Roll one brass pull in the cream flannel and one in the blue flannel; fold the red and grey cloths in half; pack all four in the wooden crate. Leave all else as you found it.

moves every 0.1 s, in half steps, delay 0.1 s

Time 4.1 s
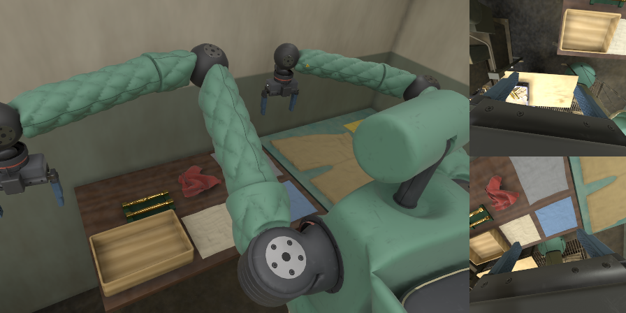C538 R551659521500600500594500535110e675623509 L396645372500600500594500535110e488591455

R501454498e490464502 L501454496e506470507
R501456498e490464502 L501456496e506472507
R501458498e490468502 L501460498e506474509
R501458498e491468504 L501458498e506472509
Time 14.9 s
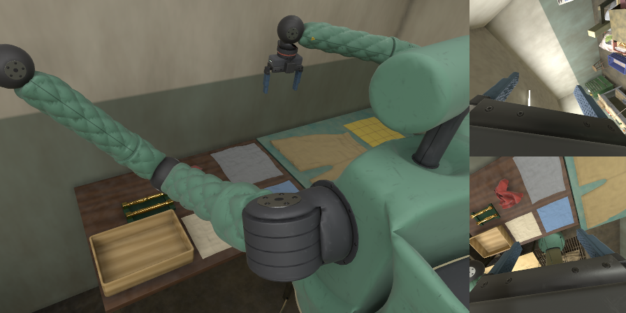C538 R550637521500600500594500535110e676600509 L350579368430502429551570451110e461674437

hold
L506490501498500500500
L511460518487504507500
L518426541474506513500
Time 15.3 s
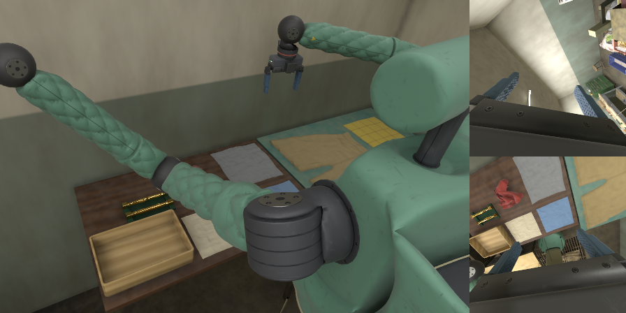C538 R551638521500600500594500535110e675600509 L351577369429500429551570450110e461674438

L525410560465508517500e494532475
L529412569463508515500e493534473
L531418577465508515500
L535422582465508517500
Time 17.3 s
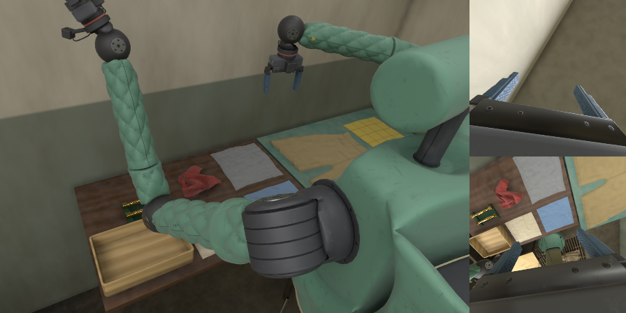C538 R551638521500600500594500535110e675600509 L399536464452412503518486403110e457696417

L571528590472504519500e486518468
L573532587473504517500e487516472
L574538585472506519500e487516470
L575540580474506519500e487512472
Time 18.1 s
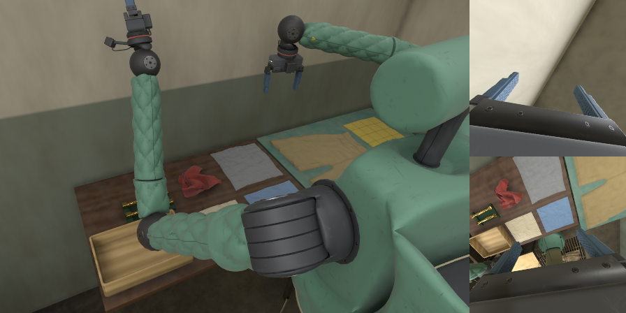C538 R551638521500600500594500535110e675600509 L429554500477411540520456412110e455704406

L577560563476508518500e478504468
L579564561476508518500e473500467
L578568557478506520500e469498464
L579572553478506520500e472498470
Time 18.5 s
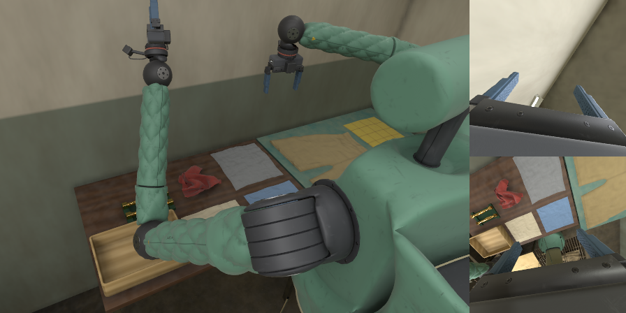C538 R551638521500600500594500535110e675600509 L446570515493417556523444420110e453708399

L578574549478508520500e461490466
L575576545478508518500e452482462
L576580543478508518500e443474460
L573578538480508519500e435464460
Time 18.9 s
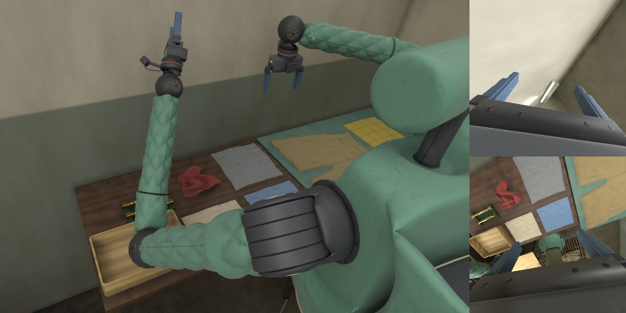C538 R551638521500600500594500535110e675600509 L459585525505425566527437427110e451710395

L572566532481508523500e423446465
L571550528484508527500e406422471
L565528523485506532500e387390476
L562514518488506536500e381366484
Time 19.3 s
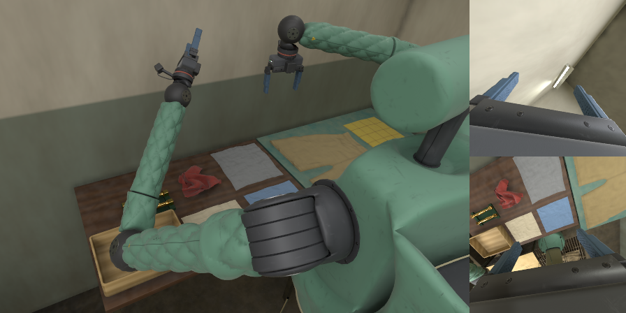C538 R551638521500600500594500535110e675600509 L473599532520436574534434433110e440704388

L557508513489506538500
L554512511489506540500
L552516510489506540500
L545516507489506538500
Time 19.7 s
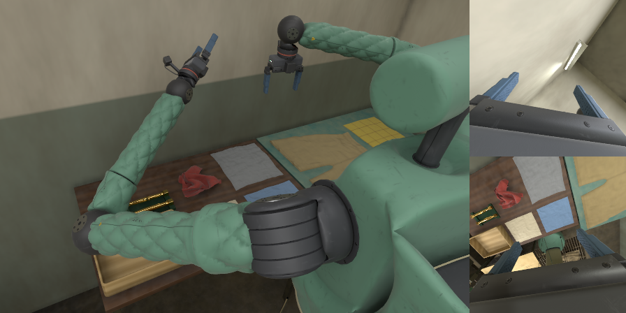C538 R550638521500600500594500535110e675600509 L483603536538449577549440437110e421681384

L530510503492504525500
L514500499
hold
hold
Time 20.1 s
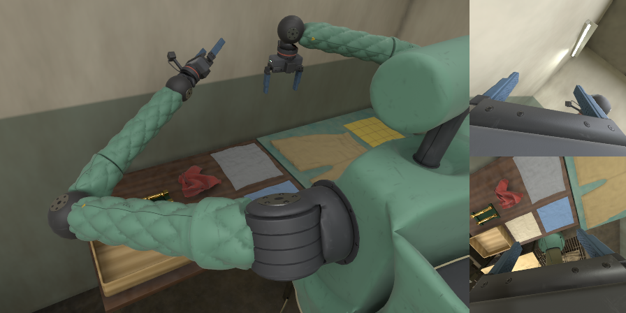C538 R550638521500600500594500535110e675600509 L487605537546459578555444438110e411663383

hold
hold
L509496496
L511494495
hold
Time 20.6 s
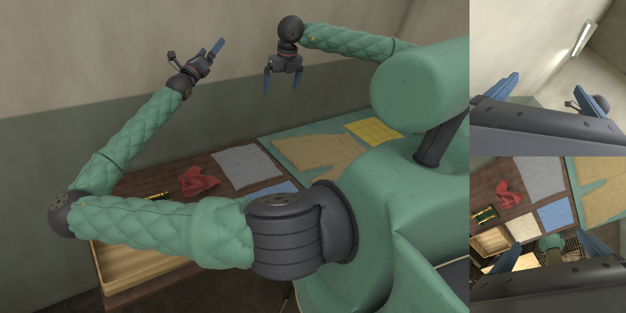C538 R550638521500600500594500535110e675600509 L488605537547459578555444438110e411662383

hold
hold
L511518503491498513497
L515542509481494525493
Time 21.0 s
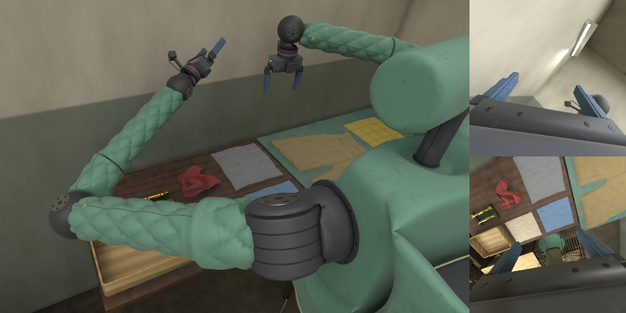C538 R550638521500600500594500535110e675600509 L488605537547460579556444438110e411662383

L513558511477492530500
L512566514475492531497
L507566511475494531500
L504564507475494531496e485448508
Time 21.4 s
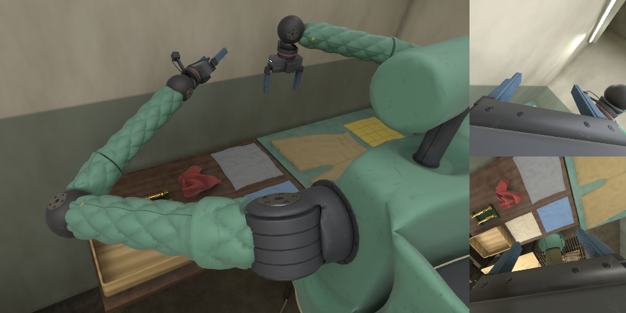C538 R550638521500600500594500535110e675600509 L489616539548480585568448449100e410661382

L503566503475496531500e485448506
L502566500475496531497e488448511
L493562496475498533500e488442511
L490558492476500535497e490446511
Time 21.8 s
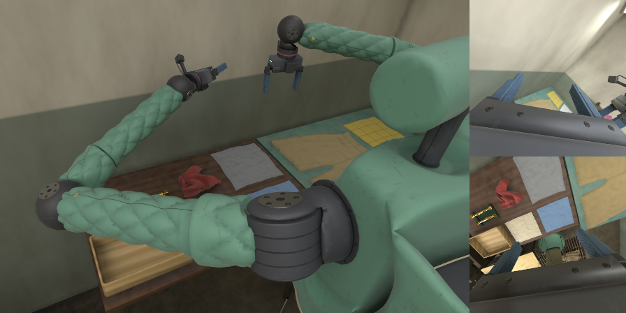C538 R550638521500600500594500535110e675600509 L489630541547505588580456460093e407652381

L481550490480502536500e489446507
L475544490482502535496
L470540487482504537500
L469538483482506535497
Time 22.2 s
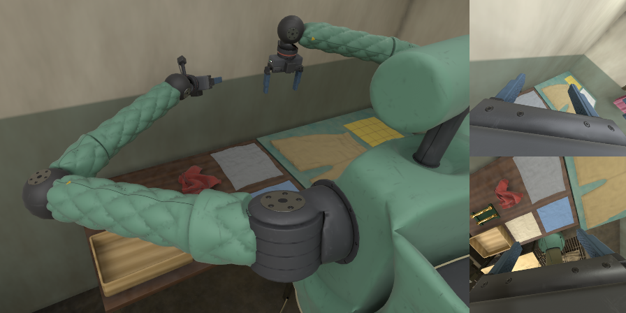C538 R550638521500600500594500535110e675600509 L484642540543529586589472465086e404641380

L464536480480506536500
L464534478480508536496
L463532474480508536500
L460532471479510534497
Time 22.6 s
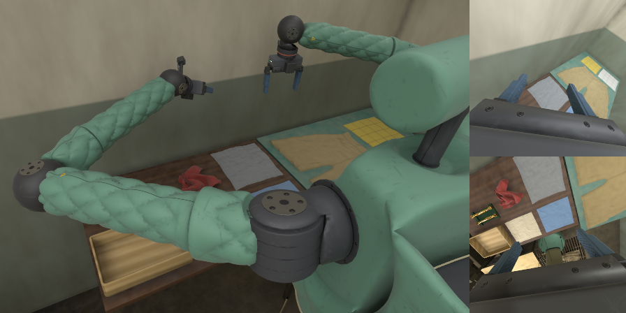C538 R550638521500600500594500535110e675600509 L476650536537550579592490463079e402634378

L459530467479512532500
L456528463479512532496
L456524462479514532500e499478504
L455522458479514530497e499474504
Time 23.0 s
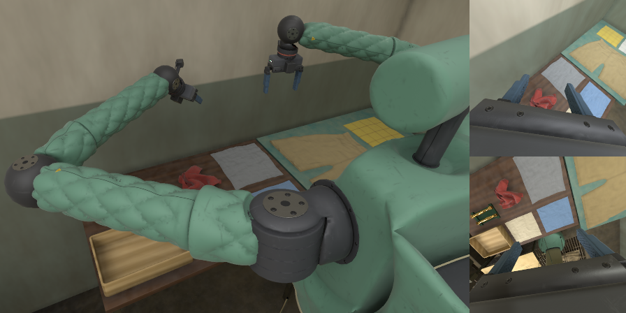C538 R550638521500600500594500535110e676600509 L466657529528570566589508455072e400627376

L454520454476516529500
L453518452476516527497
L453512450476518527500
L452512446473518525496
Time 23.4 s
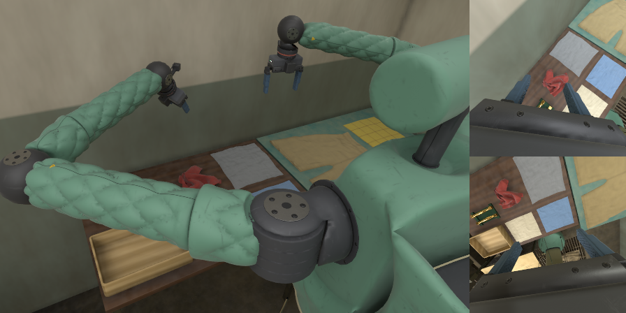C538 R550638521500600500594500535110e676600509 L457662521520582553582516444066e400623373

L451508442473520525500
L453504442472520521497
Re488504503 L450500440472520519500e501480504
L449498436472522519496
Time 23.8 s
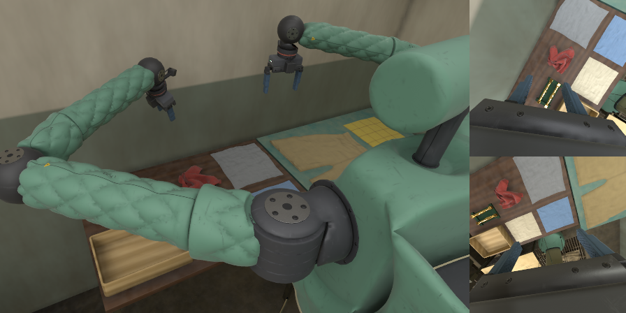C538 R550638521500600500594500535110e676600509 L445664508511594532568516429059e398618370

L452494431471522517500
L454492431470522513497
L454486429468524512500
L457484434470522512500
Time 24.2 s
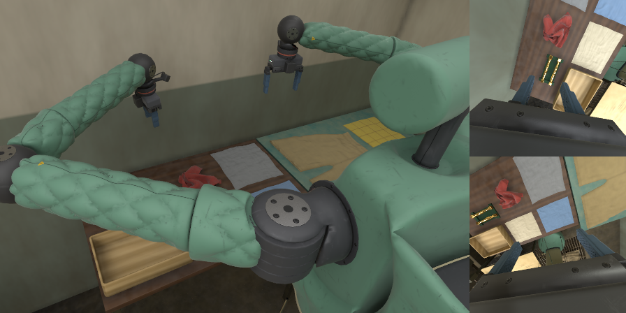C538 R550638521500600500594500535110e676600509 L435664497504599514556509418052e398616367

L473486457481514507500
L491494482
L503496497498500500500
hold
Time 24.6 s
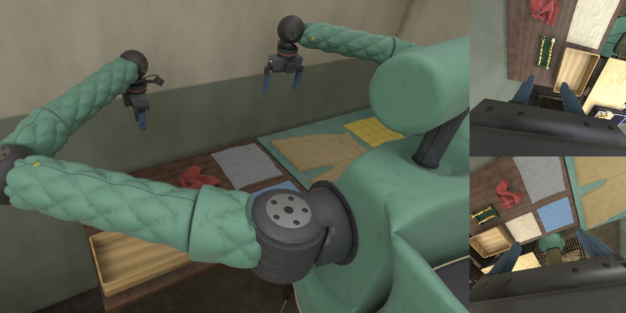C538 R550638521500600500594500535110e676600509 L429662488500600500547500412052e397614364

hold
R503502497 L502502500
R503508497e489520505 L501510498e504508517
R503518497e486530503 L503518497e504520517
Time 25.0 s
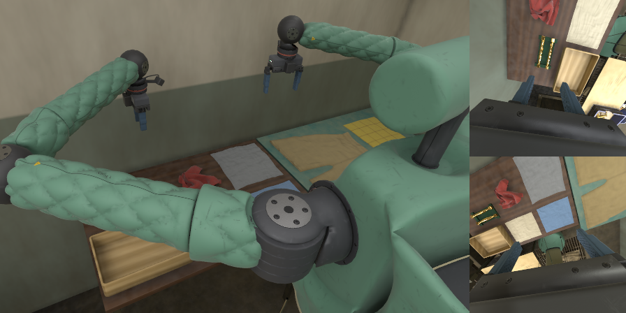C538 R550638521500600500594500535110e676600509 L429663488500600500547500412052e397614365

R504528499e486540503 L504526499e505534519
R504538499e486548503 L504536499e505546519
R502542500e486552503 L504542499e505550519
R501552498e489556505 L504550499e504554517
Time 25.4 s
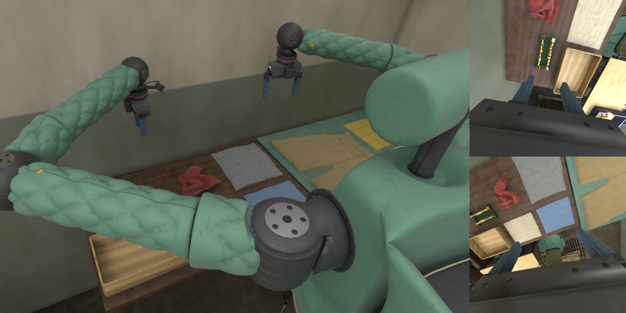C538 R551644521500600500594500535110e676606509 L429669488500600500547500412052e397620365

R503552497e489554505 L503550497e504550517
R503540497e488544503 L503536497e504540517
R503534497e488546503 L503534497e504542517
R503540497e488552503 L503540497e505552519
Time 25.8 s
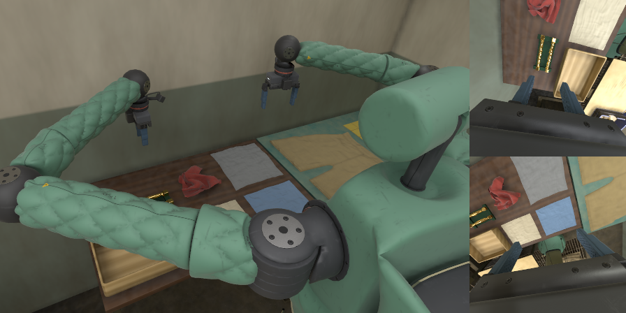C538 R550654521500600500594500535110e676615509 L429679488500600500547500412052e397628364

R504544499e488556503 L502544500e505554519
R504546499e488556503 L502544500e505554519
R502548500e488556503 L502546500e504552517
R504548499e488554503 L504546499e504552517
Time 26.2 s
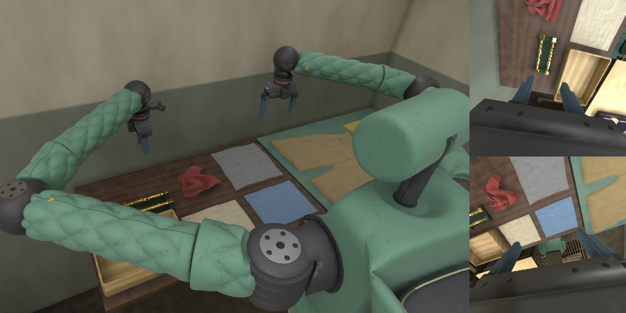C538 R551664521500600500594500535110e676625509 L429688488500600500547500412052e397638365

R503546497e488554503 L503544497e504552517
R503544497e488554503 L503544497e504552517
R503546497e488556503 L503546497e504554517
R504544499e488556503 L504544499e504554517
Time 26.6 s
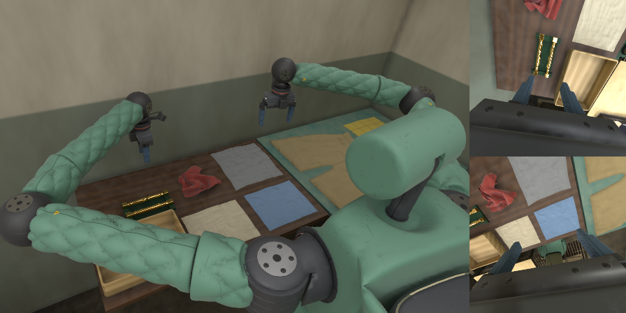C538 R550674521500600500594500535110e676635509 L429699488500600500547500412052e397648365

R502546500e488556503 L504544499e504554517
R502544500e488554503 L502542500e504552517
R502546500e488556503 L502544500e504552517
R503544497e488554503 L501542498e504552517
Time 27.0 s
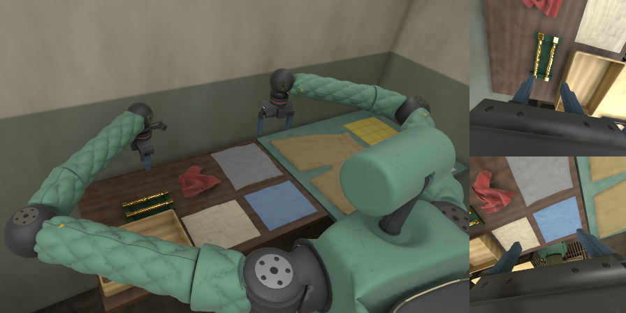C538 R550685521500600500594500535110e676647509 L429710488500600500547500412052e397661365

R503546497e488554503 L503544497e504552516
R503546497e490554502 L504544499e504552516
R504546499e488556503 L504546499e504554517
R504544499e488556503 L502544500e504554516
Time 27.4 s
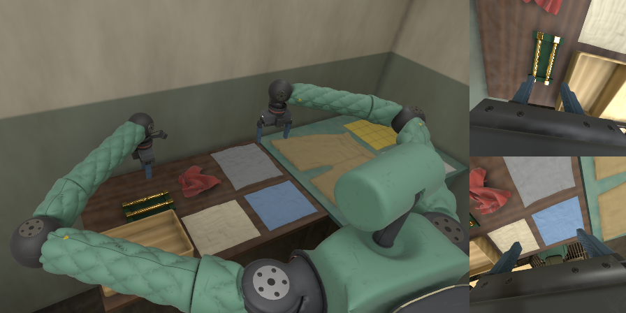C538 R550694521500600500594500535110e676655509 L429718488500600500547500412052e397668365

R502544500e488554503 L501542498e504552516
R501542498e488552503 L503540497e504552516
R501534498e488550503 L504534499e504550516
R503526497e488540503 L504526499e504540517
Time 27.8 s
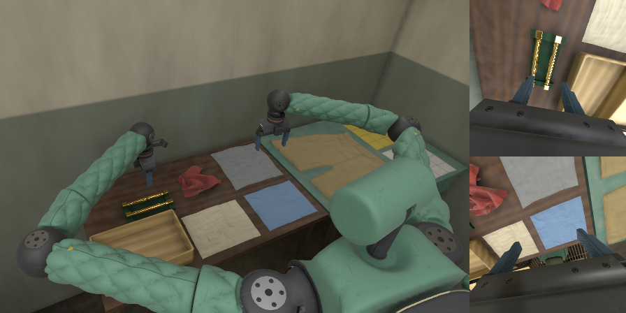C538 R550703521500600500594500535110e675665509 L429728488500600500547500412052e397678365

R504516499e488526503 L502514500e502526516
R504506499e488512503 L502504500
Re488508503
hold
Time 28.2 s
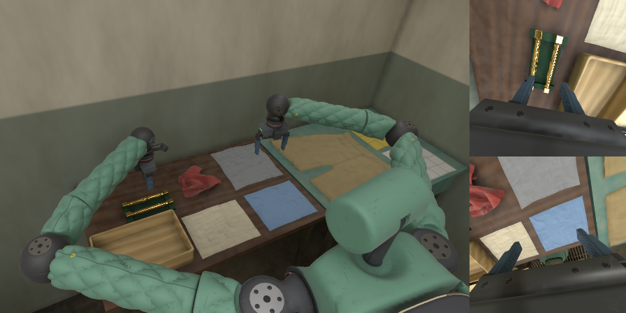C538 R551707521500600500594500535110e675669509 L429732488500600500547500412052e397683365

hold
L504528491500500500497
L506556482500500500495
L505568478
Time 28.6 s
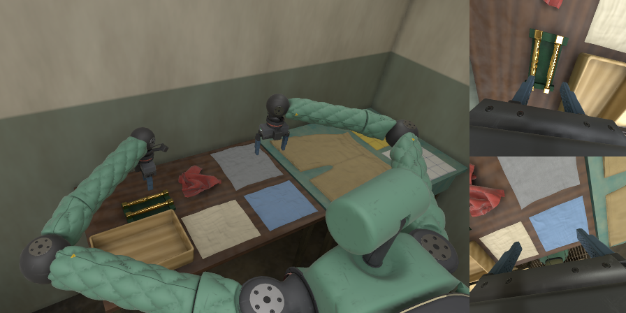C538 R551707521500600500594500535110e675669509 L429734487500600500547500412052e397684365

L503562481500498500493e500518498
L502556485
L503550489
L502544493
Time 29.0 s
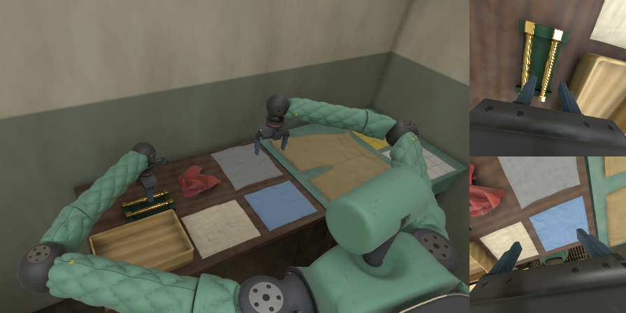C538 R550707521500600500594500535110e676669509 L429748484500600500548500412044e396688361

L501540498
L502536500
L504532499
L504530499
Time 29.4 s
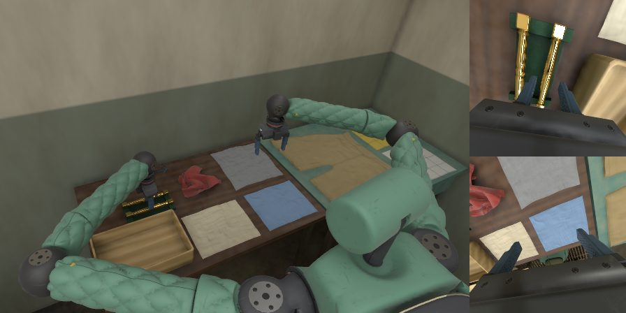C538 R551708521500600500594500535110e676669509 L429758483500600500548500412044e397692361

L501526498
L501522498
L501518498
L502510500
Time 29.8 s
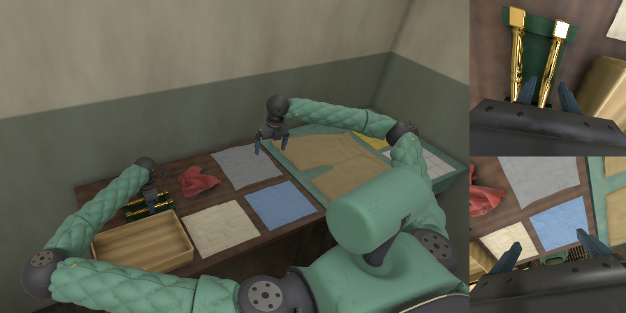C538 R551708521500600500594500535110e676669509 L429763483500600500548499412044e397694361

hold
hold
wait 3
L500496500
hold
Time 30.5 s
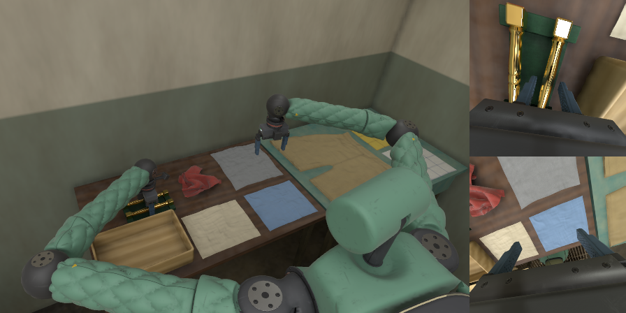C538 R551708521500600500594500535110e676669509 L429765483500600500548500412044e397694361

hold
L501496498
hold
L501496498500500500460
L502498500500500500460
L502498500500500502460
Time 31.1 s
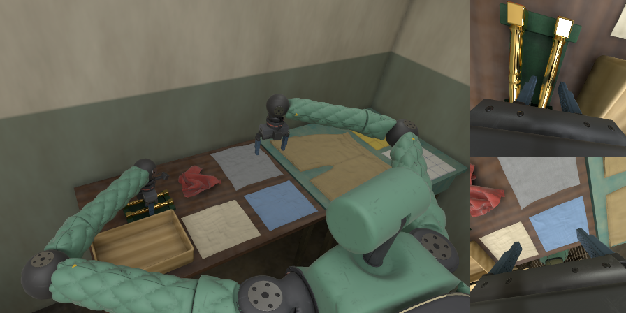C538 R551708521500600500594500535110e676669509 L429765483500600500548500412043e397694361

L502496500500500502479
hold
hold
L502496500500500500500
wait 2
L502476500e501490514
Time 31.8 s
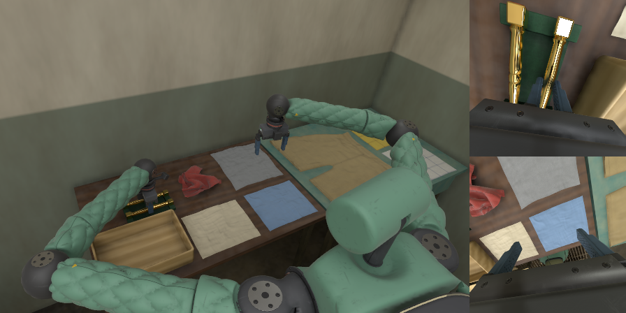C538 R551708521500600500594500535110e676669509 L429765483500600500548500412022e397694361

L502456500
L502442500
L504440499
R503496497 L504446499
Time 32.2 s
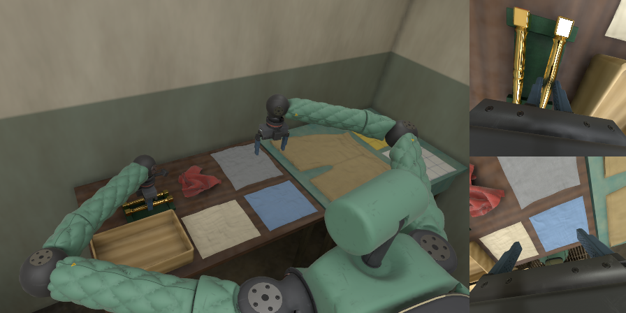C538 R550708521500600500594500535110e676670509 L429759483500600500548500412022e396692361

L506452499
L520456497
L538456497
L567458496
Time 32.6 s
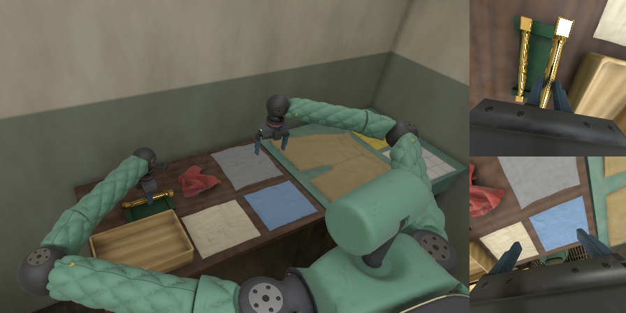C538 R551708521500600500594500535110e676670509 L431749483500600500548500412022e396689361

L589460495e507488535
L599468490
L600476488
L599488484
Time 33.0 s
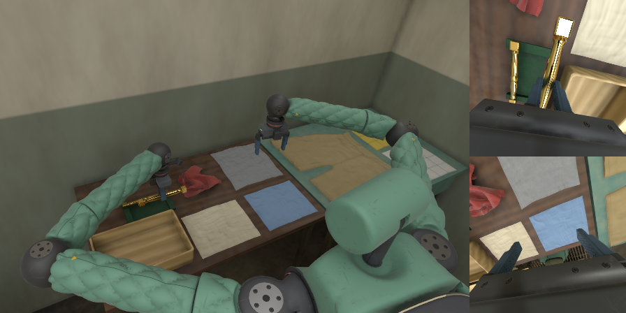C538 R551707521500600500594500535110e676669509 L446743482500600500548500412022e397687365

L599494482
L600500478e510506541
L605504474e514506548
Re491512504 L604504470e512506550
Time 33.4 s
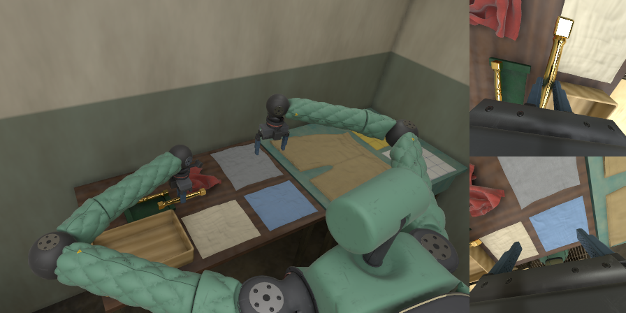C538 R550708521500600500594500535110e675669509 L466743478500600500548500412022e399687371

L603508468e517510551
L598508470e516514550
L588508472e515514546
L572510474e514510540
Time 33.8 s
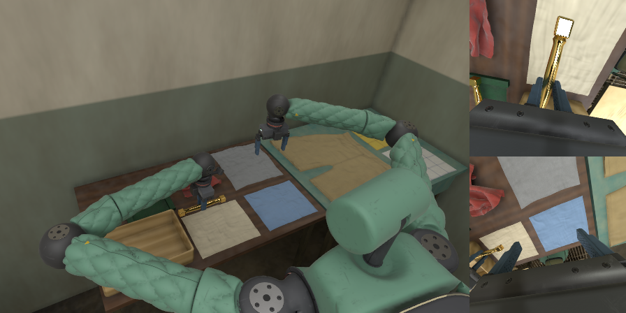C538 R551708521500600500594500535110e675670509 L486746473500600500548500412022e401689380

L558514477
L545516481
L535518483
L529526483
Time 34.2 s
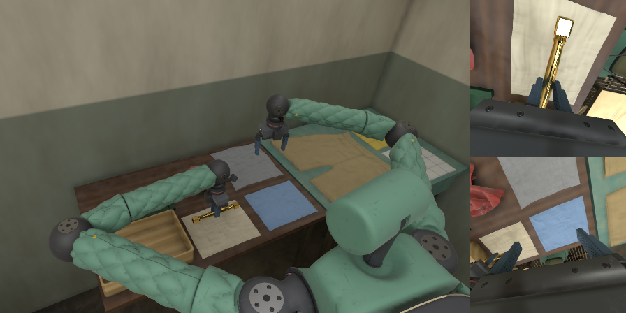C538 R551708521500600500594500535110e675670509 L499749468500600500548500412022e403690386

L525534484
L521538487
L520542489
L514546490
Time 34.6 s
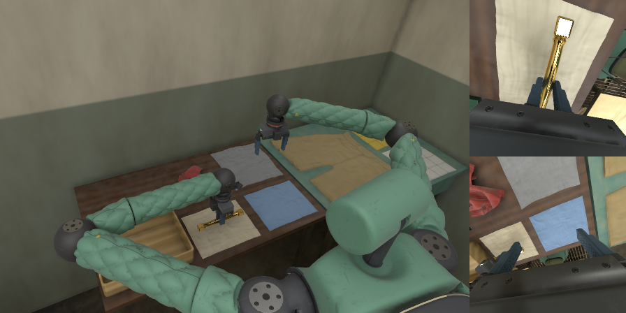C538 R551708521500600500594500535110e675670509 L503757465500600500548500412022e405695388

L509544494e506522509
L505528497
hold
hold
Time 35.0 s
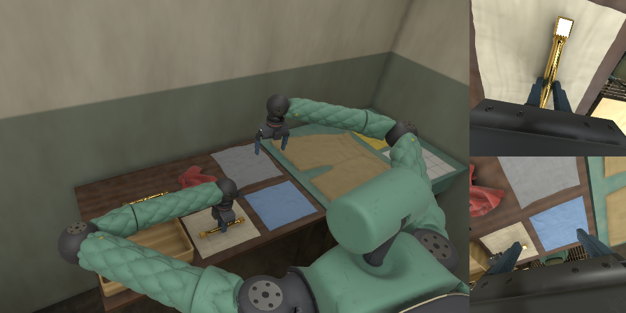C538 R551707521500600500594500535110e675670509 L505767464500600500548500412022e405699389

hold
L501496498
L501500498
L501502498
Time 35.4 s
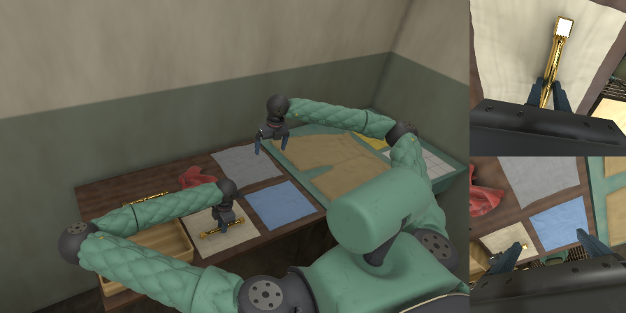C538 R551708521500600500594500535110e675670509 L505767464500600500548500412022e405699389

L502504500500500500514
hold
hold
hold
